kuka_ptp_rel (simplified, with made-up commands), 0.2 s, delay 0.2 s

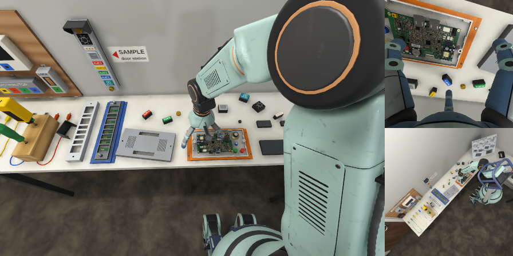R joints -23 23 114 -7 34 -45, 390 173 79, 1 0 -100, 29 96 0, 142, tips 0 -91 142, 79 45 141, -78 45 142. Torso joints 249. Base. Camera 42 209 682, 52 -1 -85, -1 -100 0

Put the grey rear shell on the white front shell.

PTP_REL {A1 -2.74, A2 1.07, A3 -1.75, A4 -0.41, A5 0.95, A6 16.72}
SET_middle({middle_x 0.7, middle_y 0.3, middle_z 0.5})
